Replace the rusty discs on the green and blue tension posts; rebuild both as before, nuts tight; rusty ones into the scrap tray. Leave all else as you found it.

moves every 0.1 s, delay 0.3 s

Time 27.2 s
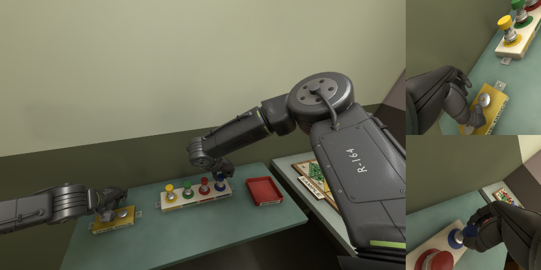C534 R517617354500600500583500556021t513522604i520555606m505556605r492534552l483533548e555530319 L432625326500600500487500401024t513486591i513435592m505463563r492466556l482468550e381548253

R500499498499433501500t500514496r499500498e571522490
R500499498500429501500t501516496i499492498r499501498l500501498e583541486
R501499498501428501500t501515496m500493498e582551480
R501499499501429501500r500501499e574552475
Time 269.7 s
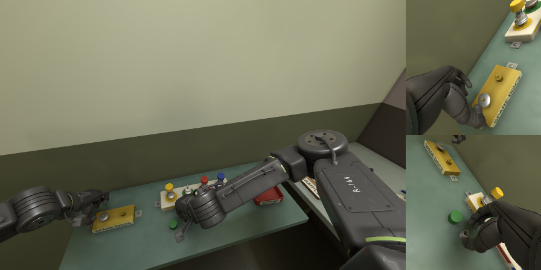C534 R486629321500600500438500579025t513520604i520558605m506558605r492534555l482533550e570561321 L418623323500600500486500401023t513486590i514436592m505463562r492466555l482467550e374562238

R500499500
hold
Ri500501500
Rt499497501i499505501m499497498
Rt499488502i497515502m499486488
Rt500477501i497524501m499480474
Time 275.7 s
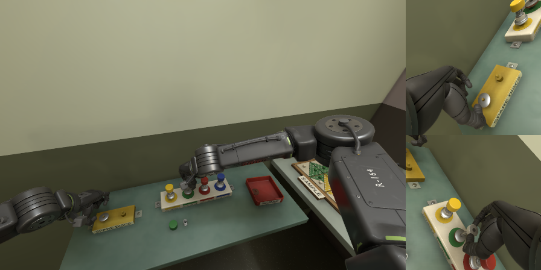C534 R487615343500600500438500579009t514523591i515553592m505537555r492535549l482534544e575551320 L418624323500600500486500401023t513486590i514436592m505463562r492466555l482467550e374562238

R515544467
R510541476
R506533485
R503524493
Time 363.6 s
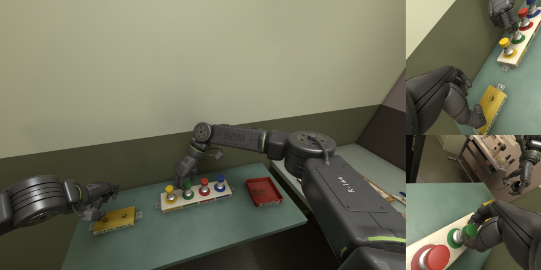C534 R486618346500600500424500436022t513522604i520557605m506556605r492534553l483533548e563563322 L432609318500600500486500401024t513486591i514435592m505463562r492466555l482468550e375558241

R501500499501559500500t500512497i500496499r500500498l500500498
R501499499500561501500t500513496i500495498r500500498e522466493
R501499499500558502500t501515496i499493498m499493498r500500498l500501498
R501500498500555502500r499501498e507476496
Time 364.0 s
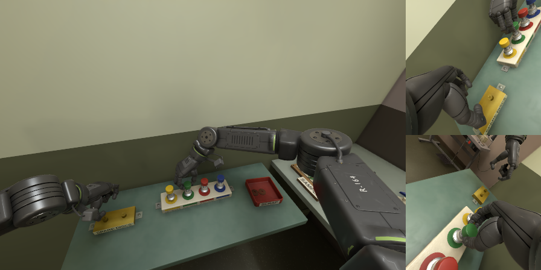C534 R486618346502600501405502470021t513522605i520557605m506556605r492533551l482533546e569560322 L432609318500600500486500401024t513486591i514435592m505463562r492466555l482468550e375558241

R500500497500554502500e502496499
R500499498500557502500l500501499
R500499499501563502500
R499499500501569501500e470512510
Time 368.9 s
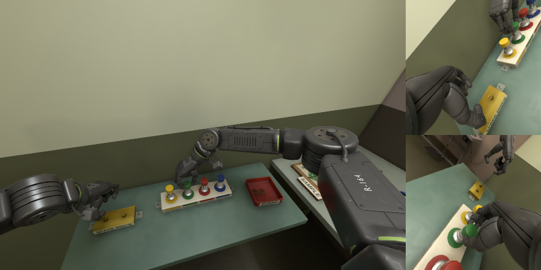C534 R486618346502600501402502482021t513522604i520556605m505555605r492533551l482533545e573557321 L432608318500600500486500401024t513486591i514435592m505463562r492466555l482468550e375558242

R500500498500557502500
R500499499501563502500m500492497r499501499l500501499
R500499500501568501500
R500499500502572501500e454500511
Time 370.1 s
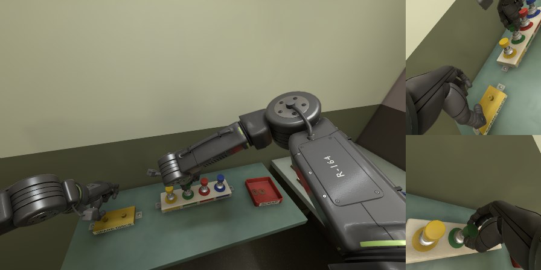C534 R486619346499600498540502591020t512523604i520556605m505556605r491536547l482535542e543538322 L432609318500600500486500401024t513486591i514435592m505463562r492466555l482468550e375558242

R501499499500503500500t501500500i500501500m500501500
R500499498500489500500t501500500i500502500m500502500
R500499499500474500500t501499500i500503500m500502500
R501499499500456500500t500498500i500503500m500503500e525491504
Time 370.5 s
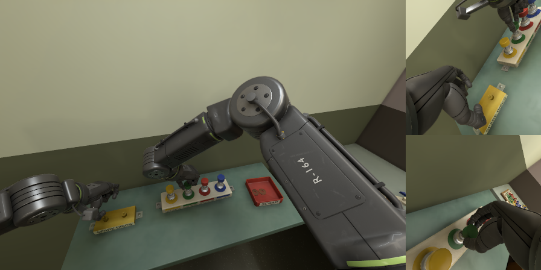C534 R486618346500600500581500559022t511521604i520555605m505556605r491536547l482535542e527531316 L432609318500600500486500401024t513486591i514435592m505463562r492466555l482468550e376558242

R501500499499441500500t500497500i500503500m500503500e548502512
R502500498499433500500e565512516
R501500498500429500500e576523516
R501499498500428501500i500501500m500501500r500500503l500500502e580530511
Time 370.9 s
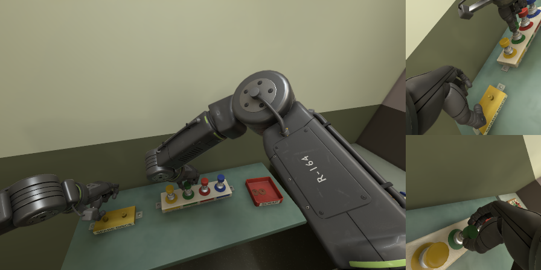C534 R486618346500600500564500576027t512519604i520559605m505558605r491536547l482535542e530528316 L432609318500600500486500401024t513486591i514435592m505463562r492466555l482468550e376558241

R501499499501428501500t501500500r500499503l500499502e576530504
R502498499501428501500r500498506l501498505e569527498
R502499500501431501500m501501500r500500504l500499503e552524496
R502499500501439502500i499501500r500500503
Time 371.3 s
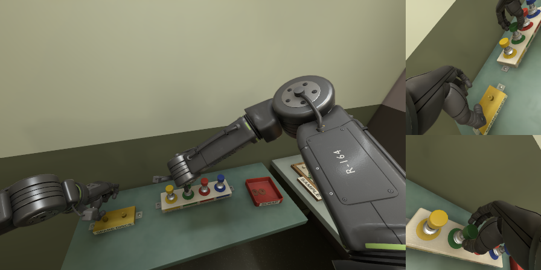C534 R486619345501600499492502600031t511517604i520561605m505561605r491536547l482535543e551533320 L432609318500600500486500401024t513486591i514435592m505463562r492466555l482468550e375558241

R501499501500447502500r500500502l500500501e515499496
R500498502500452502500l500500501e509508499
R499497502501453502500r500500502l500500501e512533502
R499497502501452502500l500500501e514555503
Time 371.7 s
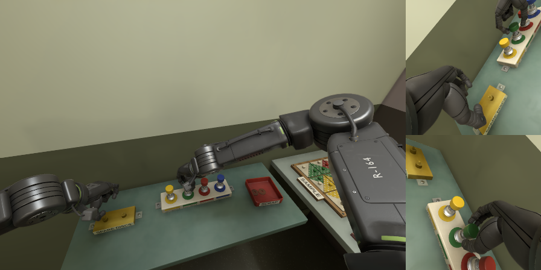C534 R486619345502600499424502565032t512517604i520561605m505562605r492535553l482533547e569540320 L432609318500600500486500401024t513486591i514435592m505463562r492466555l482468550e375558241

R501499500500448502500r500500501l501500501
R502499499499440502500l501500501
R501499498499438502500t500504500i500497500m500495500l501500502
R499498497499444503500i500496500
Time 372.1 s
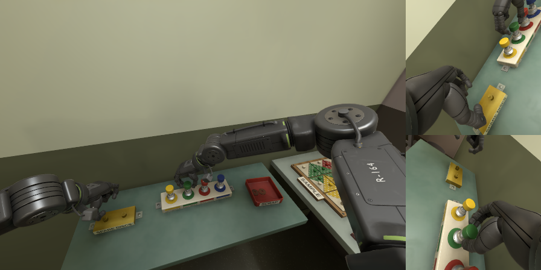C534 R486618346502600500401502517032t512517604i519562605m506562605r492534555l481533548e574547320 L432609318500600500486500401024t513486591i514435592m505463562r492466555l482468550e375558241

R499498498499458502500t500504500m500495500
R500499498500475501500t500504500i500496500m500495500
Rt500499500i500496500m500495500e487500503
Ri500498500m499500500
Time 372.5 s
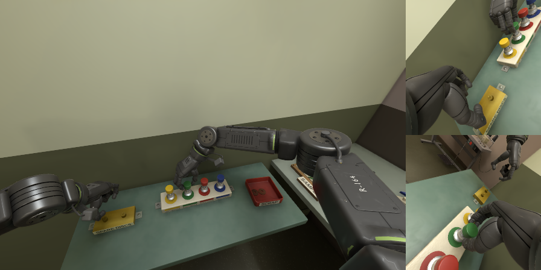C534 R486618346501600500411501453027t512520604i519560605m506559605r492534555l482533550e568561322 L432608318500600500486500401024t513486591i514435592m505463562r492466555l482468550e375558241

R501499499500499500500t501506499m500498499l500500499
Rt501513497i500497499m500495498r500500498l500500498
Rt501516496i499494498m500492497
R501499499500501500500r500500498l500500498
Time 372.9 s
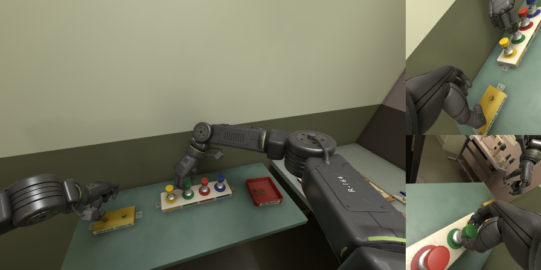C534 R486618345500600500424500435024t512519604i520557605m505556606r492534555l482533550e563562323 L432608318500600500486500401024t513486591i514435592m505463562r492466555l482468550e375558241

R501499499500509500500i499493498m499491496r500500498l501500498
R501499499500521500500m499492497r500500498
R501500499501539500500m500492497r500500498l500500498e527490495
R501500500501554500500
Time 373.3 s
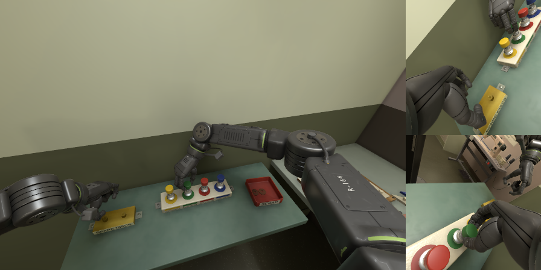C534 R486618345500600500424500435021t512522604i519557605m505555605r492534553l482533548e563562323 L432608318500600500486500401024t513486591i514435592m505463562r492466555l482468550e375558241

R501499500501560500500r500500498l500500498
R501499499500559501500e519463493
R501499498500556502500r500500498l500501498
R501500497500554502500e505481497
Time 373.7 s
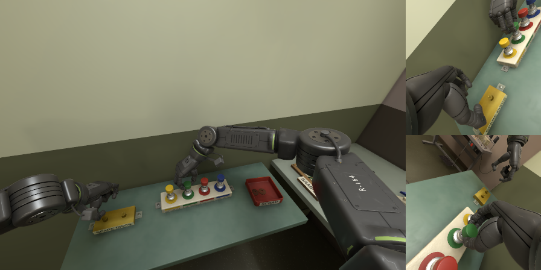C534 R486618346501600501406502467021t512522604i520556605m505555605r492534551l482533546e570559321 L432608318500600500486500401024t513486591i514435592m505463562r492466555l482468550e375558241

R501500497500553502500
R500499499500557502500r500501499l500501499
R500499500501564501500
R500499500501569501500
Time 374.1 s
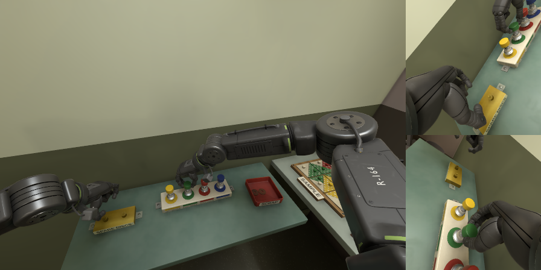C534 R486619346502600500405502531021t512522604i520556605m506555605r492534549l482534544e575548320 L432609318500600500486500401024t513486591i514435592m505463562r492466555l482468550e375558242

R500499499502572501500e452496511
R500499499502573500500t503514497r500501499e435475509
R500500499501573499500e421457503
R500499499501573498500e414451494
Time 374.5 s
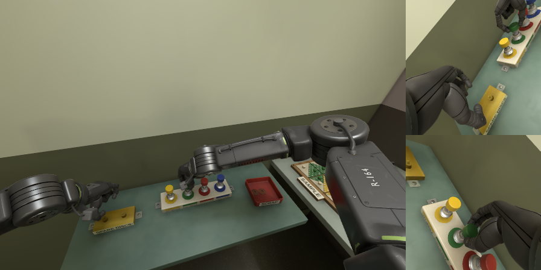C534 R486618345501600498446502584021t511523604i520557605m506556605r492535548l482535543e571552321 L432608318500600500486500401024t513486591i514435592m505463562r492466555l482468550e375558241

R501499500501573498500e411452484
R501498500502567498500e420463479
R500498500502556498500e436476479
R500498500501538499500t502508499i500497500m500496499e457487484
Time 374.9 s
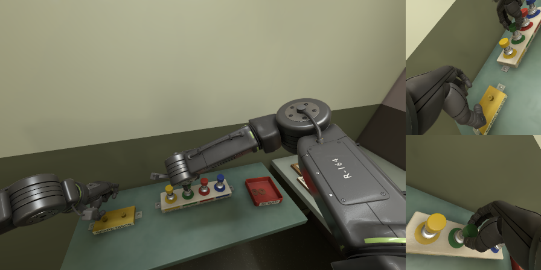C534 R486619345499600498524502597021t511522604i520556605m506556605r492536547l482535543e549541323 L432608318500600500486500401024t513486591i514435592m505463562r492466555l482468550e375558242

R500499499500519499500t500501500i500501500m500501500
R500499499500501500500t500499500
R500499499500488500500i500502500m500502500
R501500499500472500500t501499500i500502500m500502500
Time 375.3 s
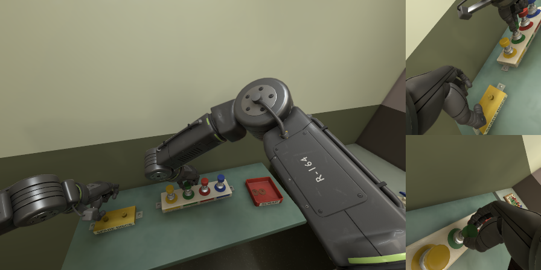C534 R486619346500600500578500563021t511522605i520556605m506555605r492536547l482535543e528531317 L432609318500600500486500401024t513486591i514435592m505463562r492466555l482468550e376558242

R501500499500455500500t501498500i500503500m500502500e527491504
R502500498499440500500t501496500m500503500e551504513
R501499498499432500500i500501500e566512516
R501499498500429501500m500502500r500500501l500499502e576523515
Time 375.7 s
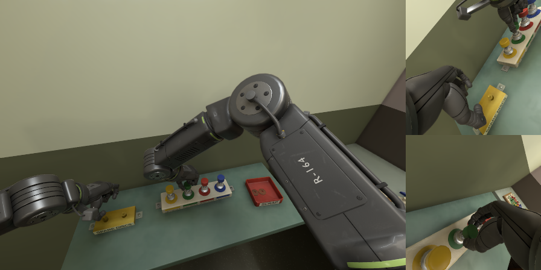C534 R486619346500600500573500568026t511520605i520558605m506558606r492536547l482535543e528529315 L432609318500600500486500401024t513486591i514435592m505463562r492466555l482468550e375558241

R501499499501428501500t501500500i500501501r500499503l500498503e580530510
R501499499501428501500l500498505e576532504
R502499499501427501500i500501500r500499505e566528498
R502499500501432501500e551521495
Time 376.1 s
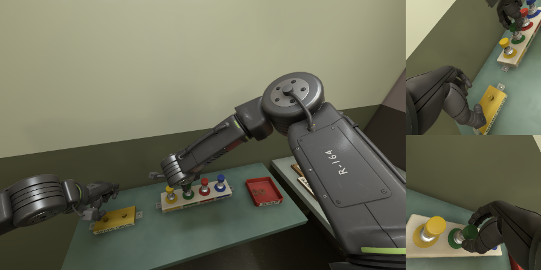C534 R486619346500600499511501599032t512516605i520560605m506561606r492536547l482535543e546531320 L432609318500600500486500401024t513486591i514435592m505463562r492466555l482468550e375558241

R502499500501440502500r500499504l501500501
R501498501500448502500r500500502l501500501e514499496
R500497502501453502500r500500502l501500501e510509499
R499497503501454502500l500500501e513534502
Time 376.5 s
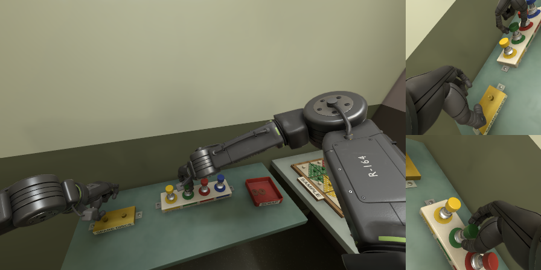C534 R486619345502600499435502576032t512517605i520561605m506561606r492534553l481533548e567539320 L432609318500600500486500401024t513486591i514435592m505463562r492466555l482468550e375558241

R499498502500453502500l500500501e514555503
R501499500500449502500
R502499499499441502500
R501499498499438502500t500505500i500496500m500495500
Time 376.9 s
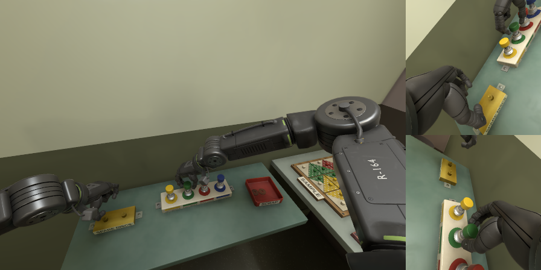C534 R486619346502600500404502529032t512517605i520562605m506561606r492534555l482533549e572543320 L432608318500600500486500401024t513486591i514435592m505463562r492466555l482468550e375558242

R499498497499444502500t500506500i500495500m500494500
R499498497499458502500t500506500m500494500
R500499498500475501500t500505500i500495500m500499500
Rt500501499i500495500
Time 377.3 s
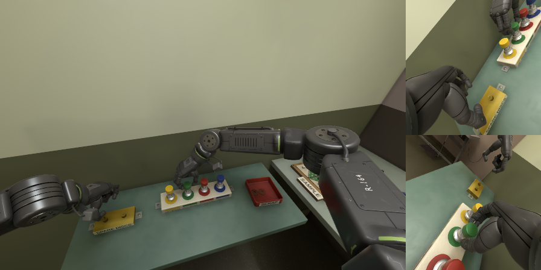C534 R486619346502600500405502468030t512518605i520561605m506560606r492534556l482533550e570559321 L432609318500600500486500401024t513486591i514435592m505463562r492466555l482468550e375558241

Rt500506498i500498499m500496498
Rt501512497i499496499m500493498r500500498l500500498
Rt501513497
R501499499500501500500i499495499r500500497l501500498
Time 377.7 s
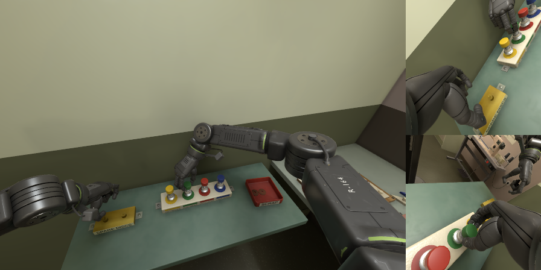C534 R486619345500600500423500436024t513521605i520557606m506557606r492534556l482533550e563563322 L432609318500600500486500401024t513486591i514435592m505463562r492466555l482468550e375558241

R501499499500509500500l501501498e505496500
R501499499500521500500m499494498r500500498
R501499499501539500500t502513497r500500498l500500498
R501500500501554500500r499500498l500500498e533479493
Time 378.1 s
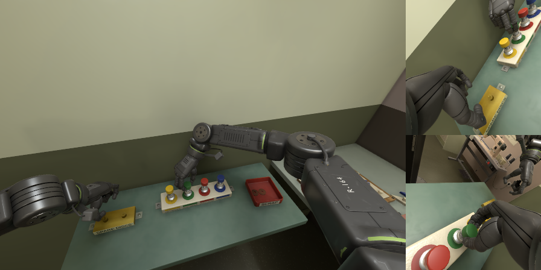C534 R486619345500600500423500436022t512522604i520556605m506556606r492534553l482533548e563563323 L432609318500600500486500401024t513486591i514435592m505463562r492466555l482468550e375558241

R501500500501560500500t502514496i499494498m500493497r499500498
R501499499500559501500t501515496i499493498m500492497r500500498l500500498
R501499498500555502500i499492498r500501498
R501500497500553502500r500501498l500501499e505483497
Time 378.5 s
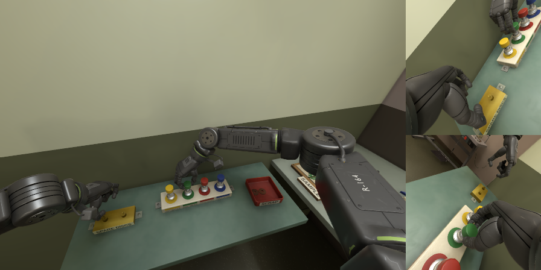C534 R486618346502600501403502476021t513522605i520557605m505556606r492534551l482533545e570559321 L432608318500600500486500401024t513486591i514435592m505463562r492466555l482468550e375558241

R500500497500554502500t500515496l500501499
R500499499500558502500
R500499500501564502500
R500499500501569501500
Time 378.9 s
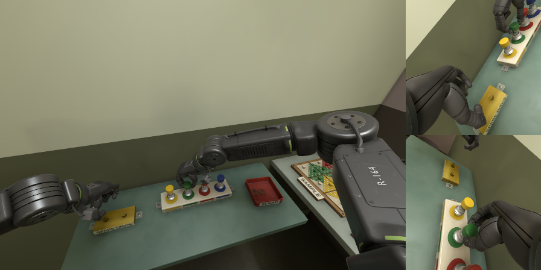C534 R487619346502600500407502537021t512523604i520557605m505556605r492535548l482534544e575548319 L432609318500600500486500401024t513486591i514435592m505463562r492466555l482468550e375558242

R499499500501572501500t503514496r500501499l500501500e451496511
R499499499501573500500e435477510
R500499499502573499500e420457503
R500499499502573498500e414450494
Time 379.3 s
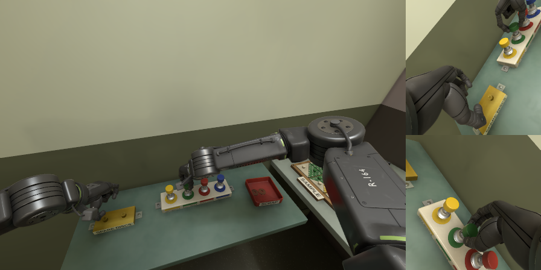C534 R486619345500600498454502589021t511523604i520557605m505556605r492535548l482534543e571552321 L432608318500600500486500401024t513486591i514435592m505463562r492466555l482468550e375558242

R501499500502573498500e411452484
R501498500501567498500e420463479
R500498500501556499500e436476479
R500498500501539499500t501508498i500497499m500496499e457487484
